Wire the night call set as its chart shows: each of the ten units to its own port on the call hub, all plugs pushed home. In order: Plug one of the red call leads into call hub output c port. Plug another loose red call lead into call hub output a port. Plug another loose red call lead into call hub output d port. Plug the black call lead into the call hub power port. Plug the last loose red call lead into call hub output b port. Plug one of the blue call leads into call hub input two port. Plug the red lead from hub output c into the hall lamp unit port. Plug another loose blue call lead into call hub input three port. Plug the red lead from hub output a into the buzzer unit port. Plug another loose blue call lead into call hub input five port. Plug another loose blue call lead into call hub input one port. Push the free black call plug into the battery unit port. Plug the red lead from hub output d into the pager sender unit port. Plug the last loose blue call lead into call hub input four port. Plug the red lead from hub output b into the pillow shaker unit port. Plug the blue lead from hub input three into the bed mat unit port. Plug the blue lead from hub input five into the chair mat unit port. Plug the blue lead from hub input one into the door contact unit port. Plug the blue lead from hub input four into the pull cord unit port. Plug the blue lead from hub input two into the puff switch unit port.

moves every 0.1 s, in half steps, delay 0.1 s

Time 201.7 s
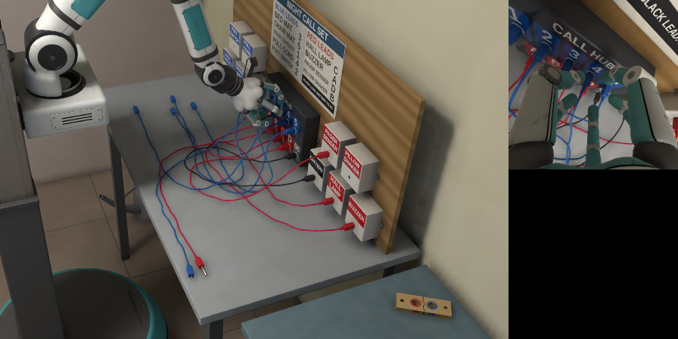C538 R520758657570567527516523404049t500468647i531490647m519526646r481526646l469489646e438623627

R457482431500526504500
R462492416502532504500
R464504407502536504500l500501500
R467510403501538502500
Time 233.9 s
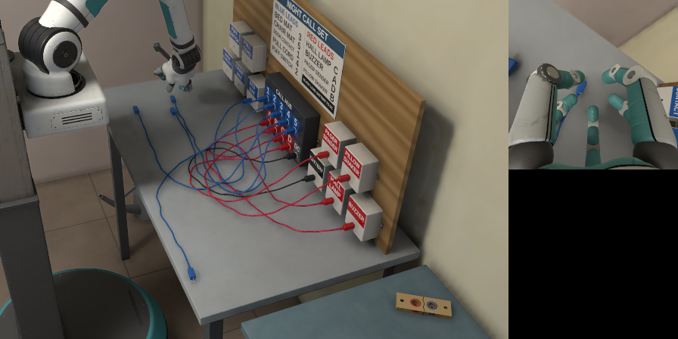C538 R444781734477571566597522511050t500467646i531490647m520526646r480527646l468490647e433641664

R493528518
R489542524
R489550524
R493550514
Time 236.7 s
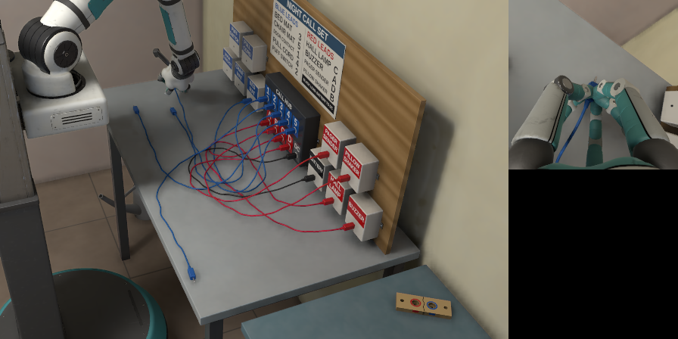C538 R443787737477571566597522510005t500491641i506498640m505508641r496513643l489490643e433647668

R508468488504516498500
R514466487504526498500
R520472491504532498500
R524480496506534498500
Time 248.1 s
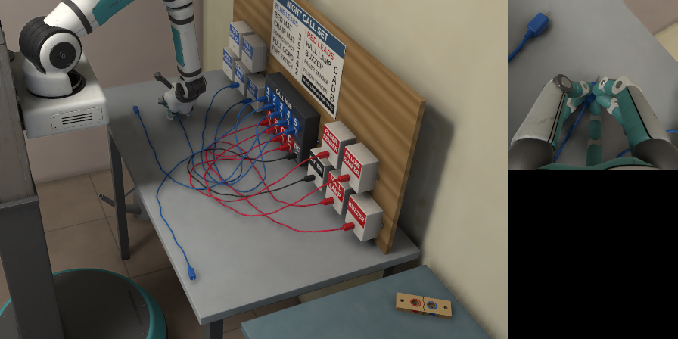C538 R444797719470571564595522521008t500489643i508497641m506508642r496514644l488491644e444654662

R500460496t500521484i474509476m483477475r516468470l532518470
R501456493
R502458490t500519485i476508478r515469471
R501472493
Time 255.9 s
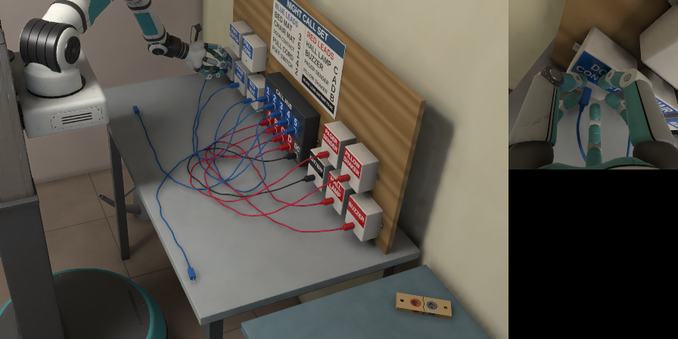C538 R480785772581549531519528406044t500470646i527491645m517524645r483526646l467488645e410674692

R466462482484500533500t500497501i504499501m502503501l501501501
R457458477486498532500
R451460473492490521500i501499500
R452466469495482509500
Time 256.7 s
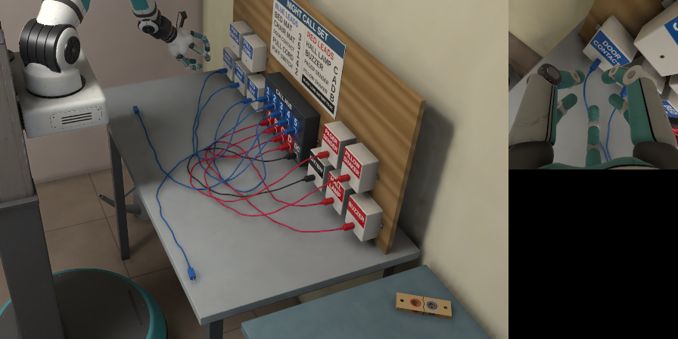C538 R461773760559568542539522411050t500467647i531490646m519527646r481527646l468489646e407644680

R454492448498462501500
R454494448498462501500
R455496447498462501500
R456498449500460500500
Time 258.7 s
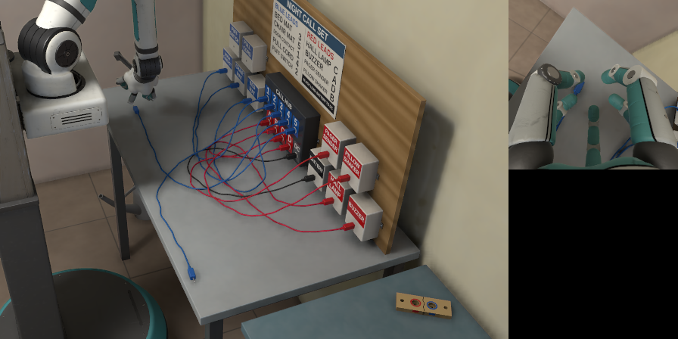C538 R415781715473571565596521517050t500467647i531490646m519527646r481527646l468489646e425635664

hold
hold
R495512509
R490530517
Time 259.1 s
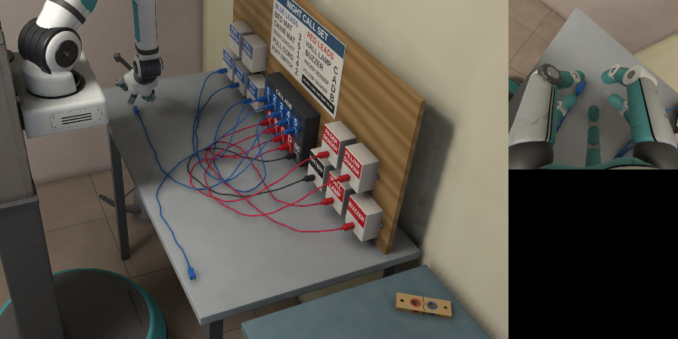C538 R415782715473571565596521517050t500467647i531490646m519527646r481527646l468489646e425636665

R488544523
R488550523
R492550512501500502500
R496546502
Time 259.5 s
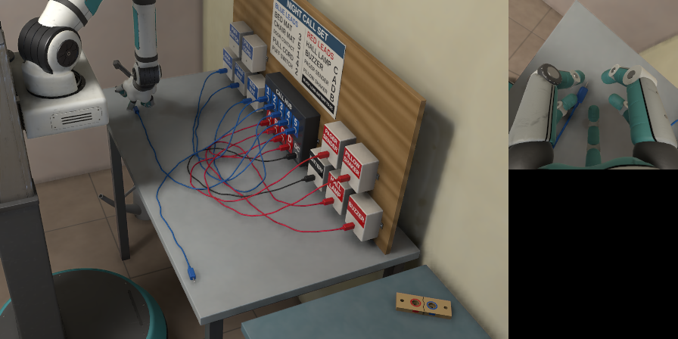C538 R413792720472571565596522517050t500467647i531490646m519527646r481527646l468489646e426646673

R501534497500500500500
R499522498t500502500i499501500m499499500r500499500l501501500
R498510496t500505500i496502500m497496500r502496500l504502500
R499504494t500508500i492503500m495493500r504493500l508503500
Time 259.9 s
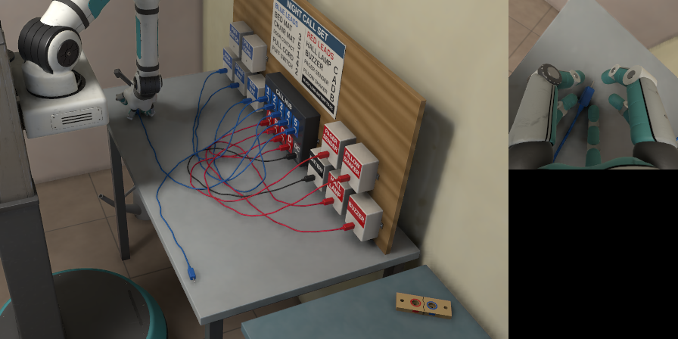C538 R413798720472571565596522517047t500469647i530490646m519526646r482526646l470490646e428652675

R502504495t500510500i490503500m494491500r505491501l509503501
R502502495t500511500i489503500m493490500r506491500l510504500
R500500496t500506500i494502500m497495500r503495500l506502500
Rt500506496i490503494m494492494r506492494l510504494
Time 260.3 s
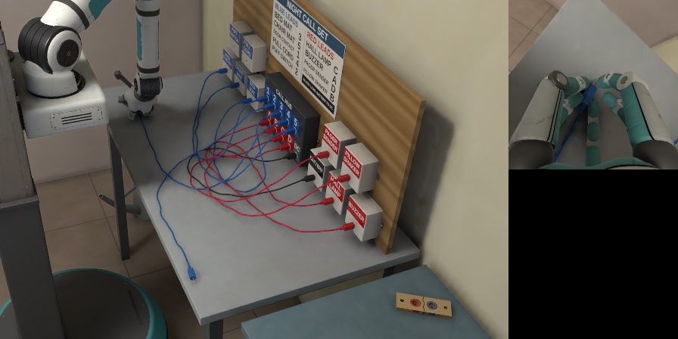C538 R413799719472571565596522517025t500480647i519494647m512516647r488519647l479492647e428653675

Rt500514490i479507485m487483485r513481485l522508485
Rt500516488i476508482m485480482r515478481l525510481
R499490498t500517488i477508481m485480481r514474478l526513478
R499480498t500516488i479507482m485480480r513474477l526516476
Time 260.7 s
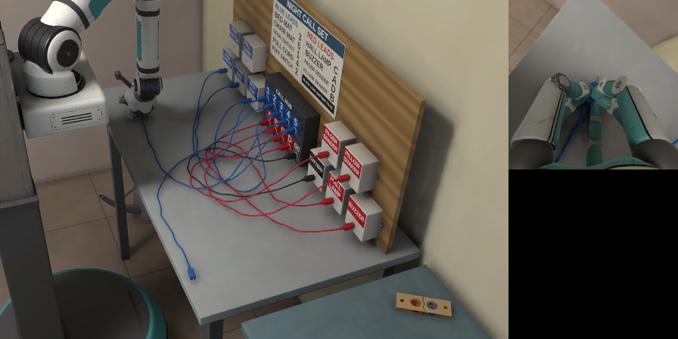C538 R413798719472571565596522517008t500489640i506498637m507508640r497514641l488490642e428652675

R500470496t500515489i481506484r511475479
R499462494i482506484r511475478l525516477
R501456491t500512491i484505487m487482483r510477481l523515480
R502458490t500507496i491503493m491488490r506482488l517512487
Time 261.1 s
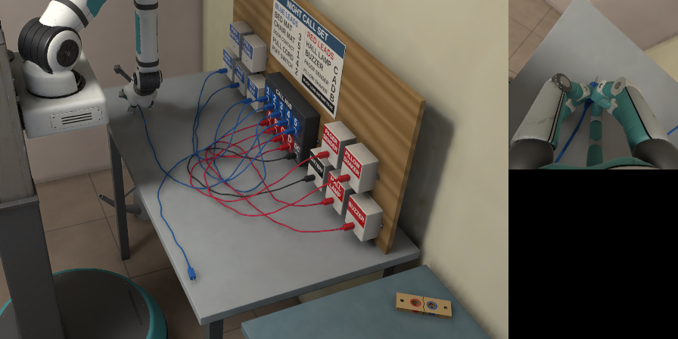C538 R413791718472571565596522517007t500490640i505498637m507508640r497514641l488490642e426645671

R501472493i491503494r505483489l516512488
Rt500507496
Rr506483488
Ri490504492r506482487l517512486
R501494497500502500500t500509494i489504491m490487488r507481486l518512485
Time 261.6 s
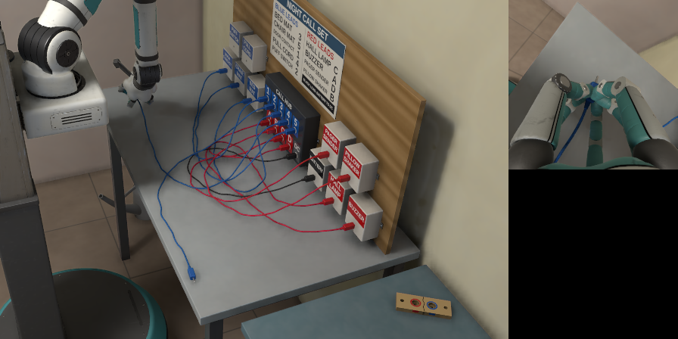C538 R413788718472571565596522517008t500489640i506498638m507508640r497514641l488491642e426642669

R506474493500508500500i488504491m489486488l519513485
R513454490502516499500t500510493i488504490m489486487r508480485l519513484
R523444492502524499500i487505490m489485487l520513484
R533444495504532498500t500511493m488485486r508479484l520513483
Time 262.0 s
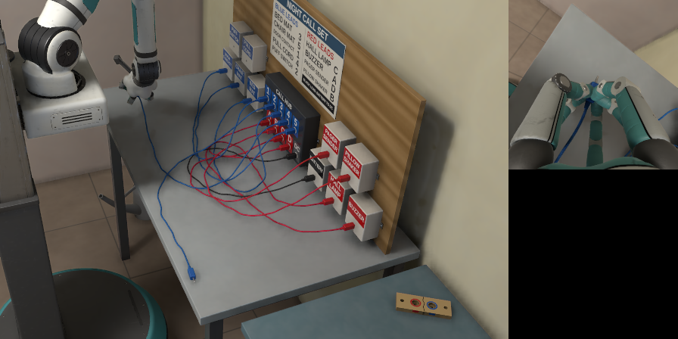C538 R416781717478571567597522509008t500489640i506498637m507508640r497514641l488491642e423634665

R543450499504536498500
R551456502504538498500
R557460506504540498500
R560464507504540498500
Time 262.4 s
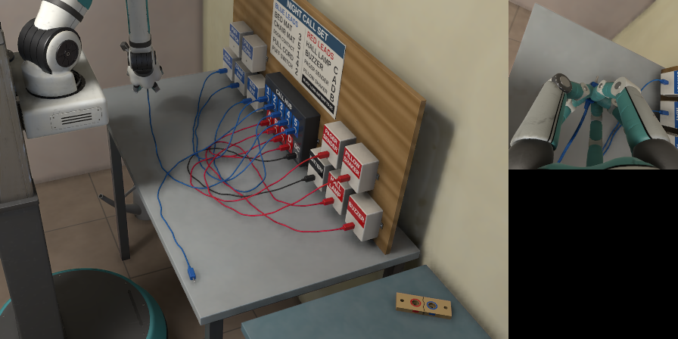C538 R426771717498569572596521483008t500489640i506498637m507508640r497514641l488491642e419627659

R560468509504538498500t500513490i484506486m486482482r510476480l523515479
R561472511502538499500t500515489i482506484m485480480r512475478l525515477
R563474510502538499500
R563474510503540497500r511475478
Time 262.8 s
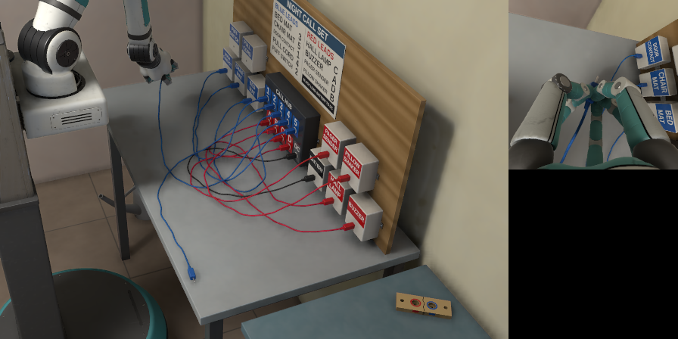C538 R441765720518568571588521457007t500490640i505498637m507508640r497514641l488490642e416623656

R561474511503540497500
R562476512504538498500
R564476512504538498500
R564476512503540497500
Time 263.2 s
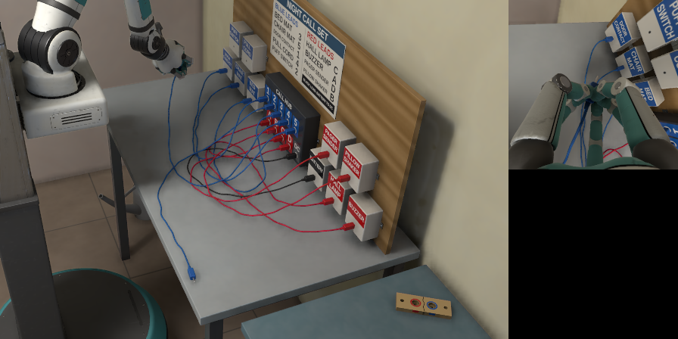C538 R455760722539566564572522434007t500490640i505498637m507508640r497514641l488490642e414622655

R562478512501540497500
R563482514504538498500
R565486515504538498500
R568492516503540497500
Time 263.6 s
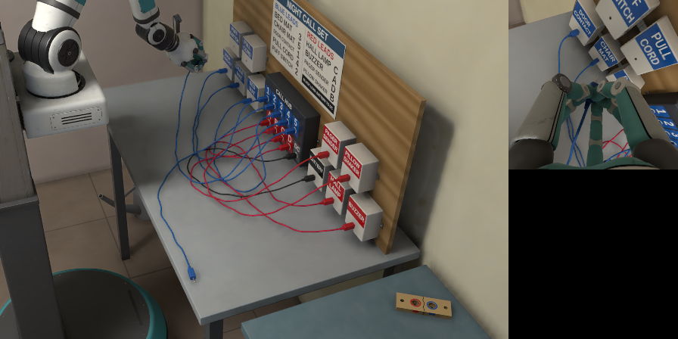C538 R470756725556564552551523417007t500490640i505498637m507508640r497514641l488490642e413623657

R564504518501540497500
R561512520502538499500
R554516520504532498500
R550516520503526497500
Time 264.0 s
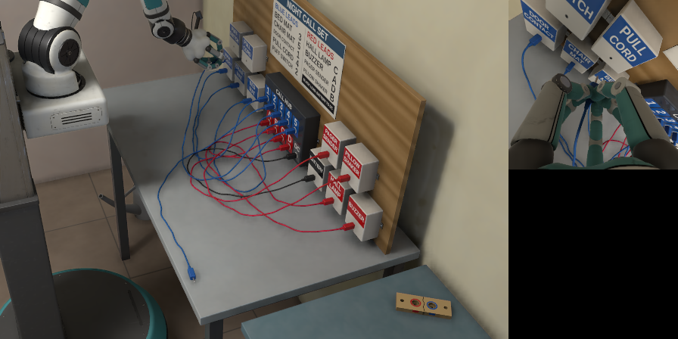C538 R484758729569563535526524406007t500490640i505498637m507508640r497514641l488490642e416630665

R542512517501516497500
R533506512500508500500t500510493i488504490m488485486r508480484l520513483
R519500505t500506496i491503494m491488491r505483489l516512488
hold
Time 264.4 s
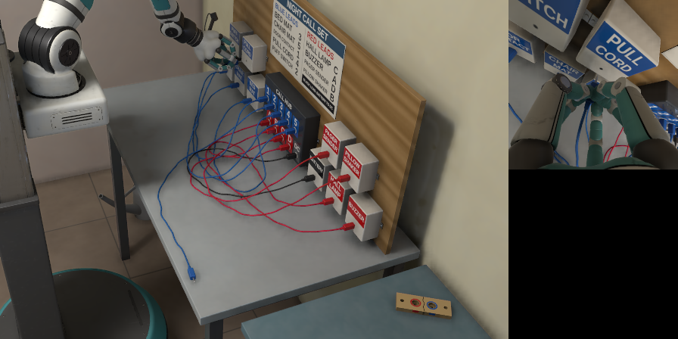C538 R493760733573562528516524404007t500490640i505498637m507508640r497514641l488491642e419635668

Rm491488490
Rt500508495r506482488l517512487
R499498498i490504492m490487489r506481487l518512486
R504496500t500509494i489504491m489487488r507481486l518513485
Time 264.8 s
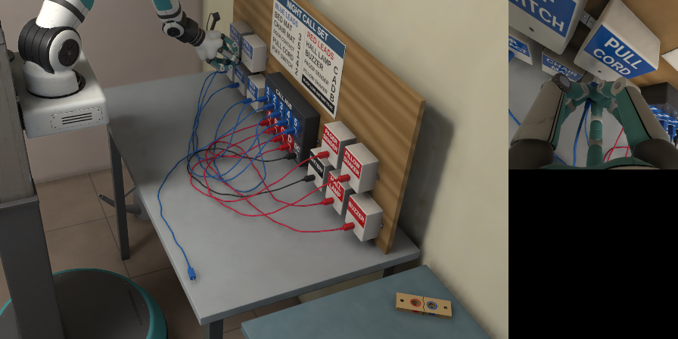C538 R493760733573562528516524404008t500489640i506498638m507508640r497514641l488490642e419635668

R509496501502502499500m489486487r507480485l519513484
R509496501t500510493i488504490
R507498501i487505490m488485486r508479484l520513483
R507496501t500511492i487505489m488485485l521514482
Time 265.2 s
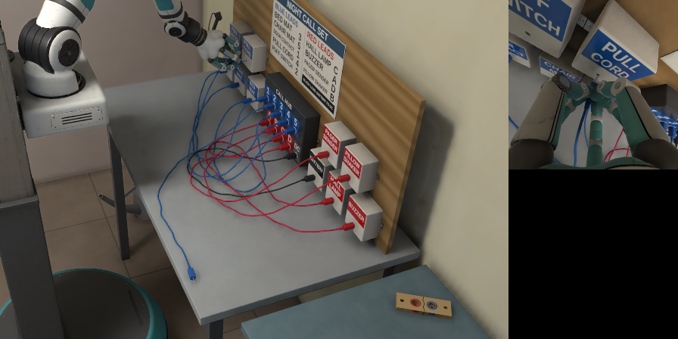C538 R495760734573562528515525404008t500489640i505498637m507508640r497514641l488490642e420636668

R509496501i486505489m487484485r509478483
R506498499t500512492i486505488m487483484r509478482l522514481
Ri485505488r509477482
Rt500515489i482506484m485481480r511475478l525516477
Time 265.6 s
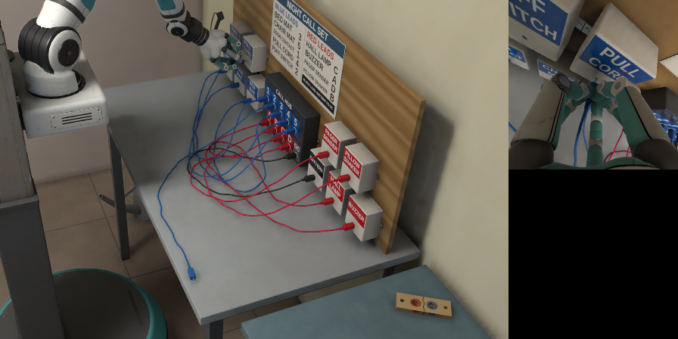C538 R496760734573562528515525404007t500490640i505498637m506508640r497514641l488490642e420636668

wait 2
R502498499
R504498500
R507498501
R510498502
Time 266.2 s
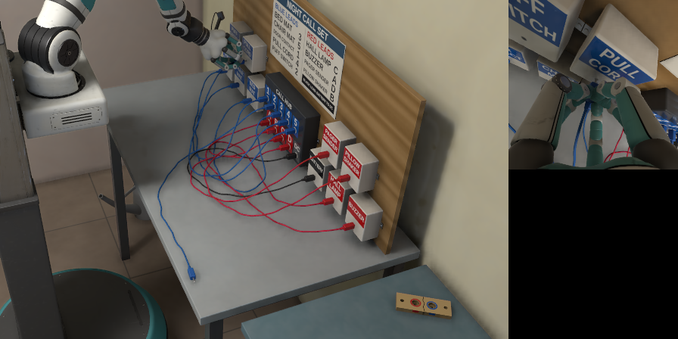C538 R497760735573562528515525404007t500490640i505498637m506508640r497514641l488490642e421637668

R510498502
R511496504i483506485
R515498504t500514490
R518498505
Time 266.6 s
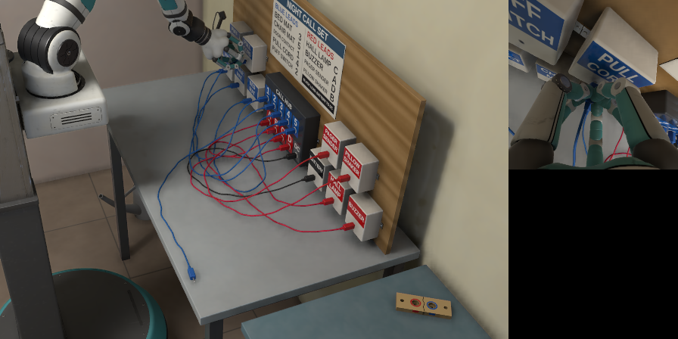C538 R498760735573562528515525404007t500490640i505498637m506508640r497514641l488490642e421637668

R518498507
R520496507
hold
hold
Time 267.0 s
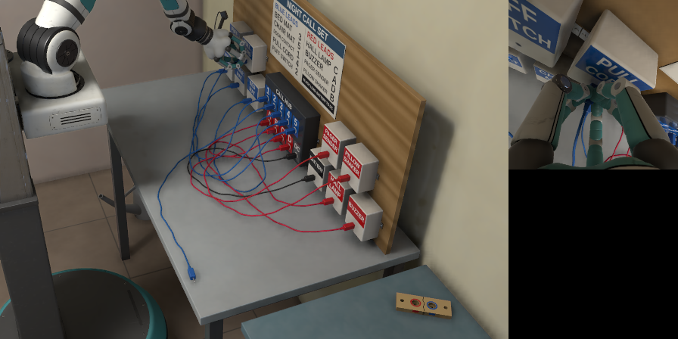C538 R499760735573563528515525404007t500490639i504499636m506508639r497514641l488490641e422638668

R511498504
R504498500
R504498500
hold
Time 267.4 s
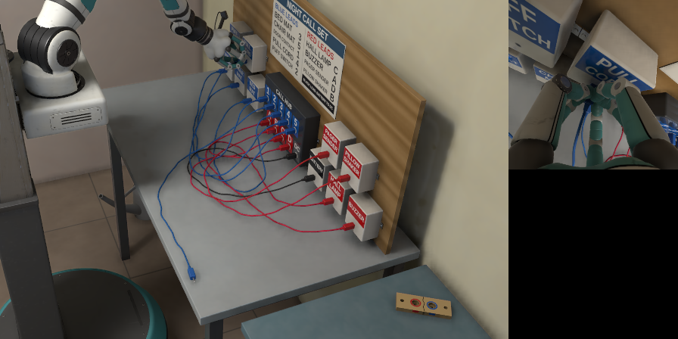C538 R499760735573562528515525404007t500490640i505499636m506508639r497514641l488490641e422638668

hold
R507496501t500511492i486504489m488483485r511479482l522513481
R507494501501500497500t500498500i501500500m497496497r502492495l508507494
R507494501503500488500t500483506i520494508m509512505r490508504l489500503
R506492499510500478500t500478507i526492510m513519507r486515506l481497505
R501494497513500475500r484516505l479497505
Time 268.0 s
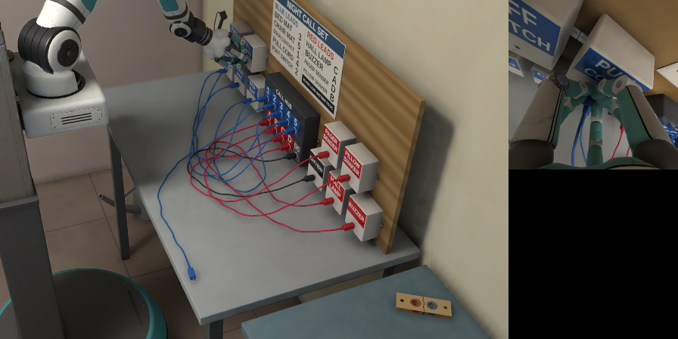C538 R500759736578556529517526405026t500478644i513495640m512516643r491519643l481490643e422639670

R497492497511500476500t500488503i522493507r486511504l483499504
R497488499508500483500t500491502i519494505r494503501l494501501
R499486498t500493502i519494505r499499500
R497482497t500495501i518494505r501498500l502501500
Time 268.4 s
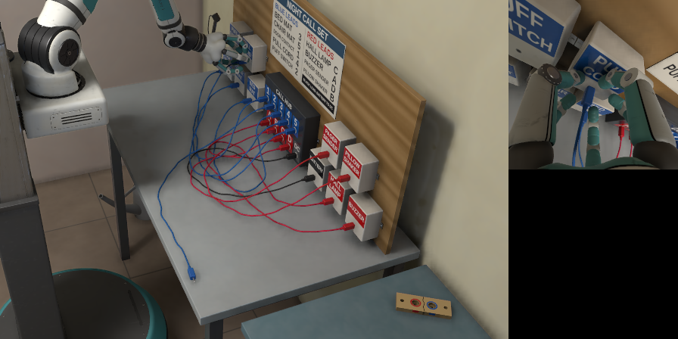C538 R499758735584545532521529407052t500466647i525492644m519526646r479528647l467489647e421641672

R494478496498500501500t500499500i518494505
R488474492493500514500t500502499i517494504
R479470487488500527500i515495504
R468460481486500532500t500503500
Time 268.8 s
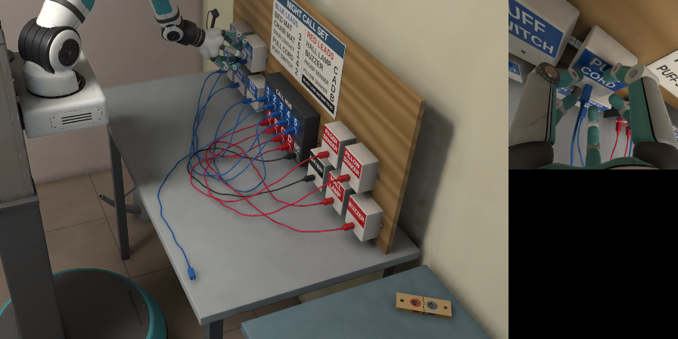C538 R496754734579554530518526405051t500465646i538488648m519527646r480527647l468489647e418634667

R458456474486502532500i506498502
R469456453492506523500t500501500i493502499
R487462429498514510500i488504498
R512476408499520503500i488504497
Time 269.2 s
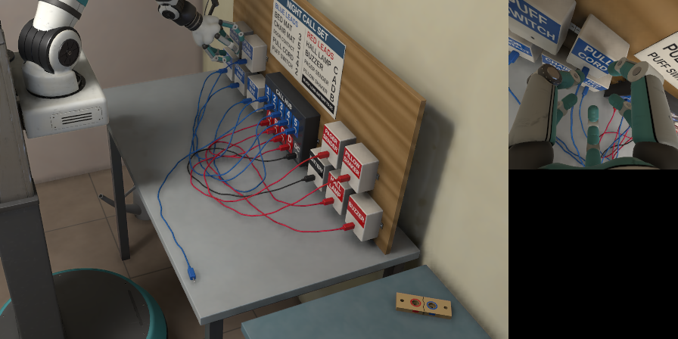C538 R490746724571567523509523403050t500467647i539487649m519527646r480527647l468489647e413622657

R531488400500524500500
R538496396500526500500
R535500395501526502500
R533504394500526500500
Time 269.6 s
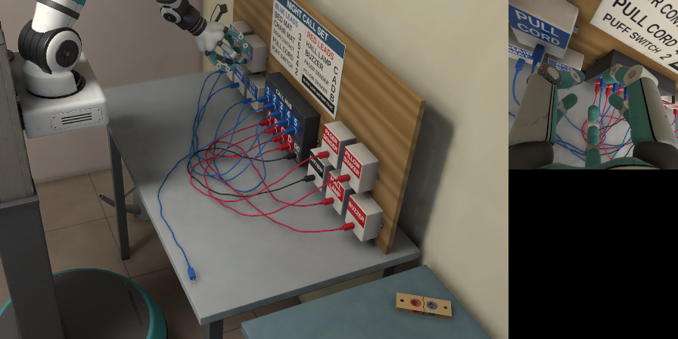C538 R497745702573568510491523403050t500467646i532490647m519527646r480527647l468489647e415619649

R530506393500526500500
R526508393500526500500
R524510394500526500500
R519512392498526501500
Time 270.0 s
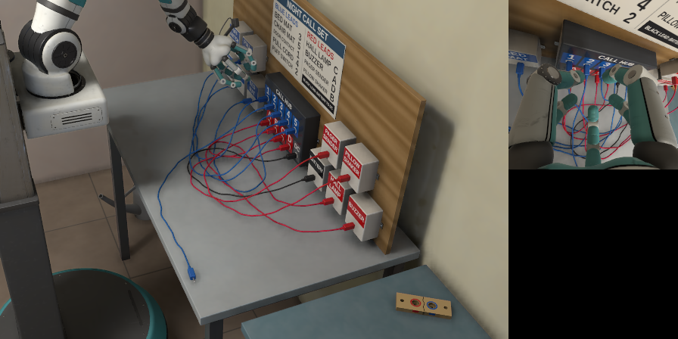C538 R503747679573568496473524407050t500467646i532490647m519527646r480527647l468490647e419617644

R514512392498524501500
R510512391500524500500
R505514391500526500500
R501516391500526500500
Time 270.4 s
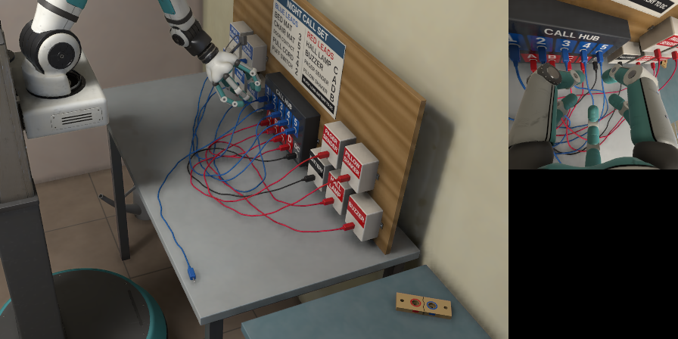C538 R505750656571568483456523413050t500467646i532490647m519527646r480527647l468490647e422617638

R495516391500526500500
R490518391500526500500
R486518393500526500500
R482518392500526500500
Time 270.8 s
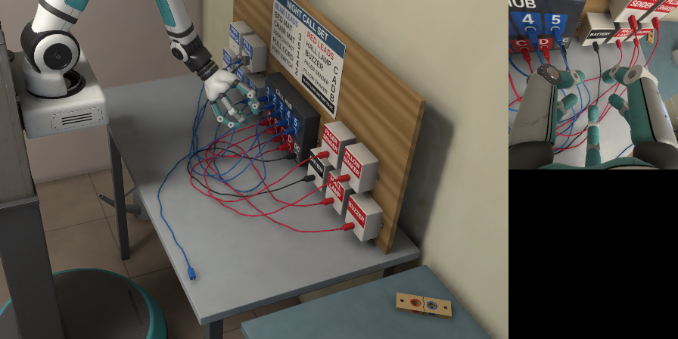C538 R503754632566569470441524423050t500467646i532490647m519527646r480527647l468490647e427617632

R478518394501526502500
R476520395501526502500
R474520394498526501500
R470522395498526501500
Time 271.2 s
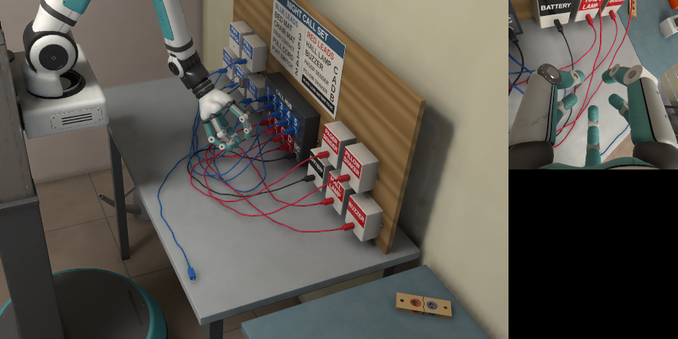C538 R498758609559569458427523436050t500467646i532490647m519527646r480527647l468490647e431618625

R468522396500524500500
R466522397500524500500
R465522398500526500500
R465522399500526500500
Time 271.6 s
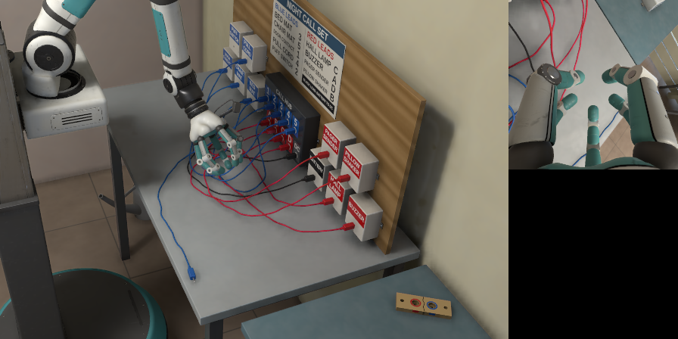C538 R491764587550570448416523450050t500467646i532490647m519527646r480527647l468490647e437621616

R464524400498526501500
R461526399498526501500
R462526401500526500500
R460526402500524500500
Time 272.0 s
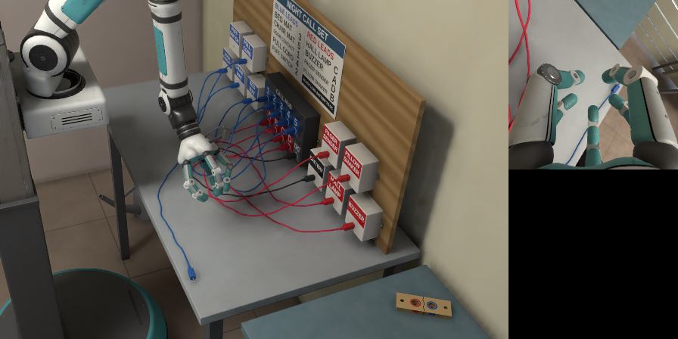C538 R483769565539570440408523467050t500467646i532490647m519527646r480527647l468490647e442625604

R459528405501524502500
R461530410501524502500
R465532419500522500500
R474534435498518501500
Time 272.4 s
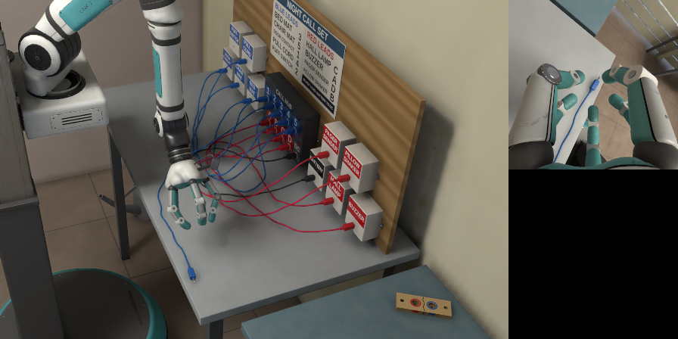C538 R474776546528571435404522483050t500467646i532490647m519527646r480527647l468490647e446631590

R482530453498514501500
R490518476
hold
hold
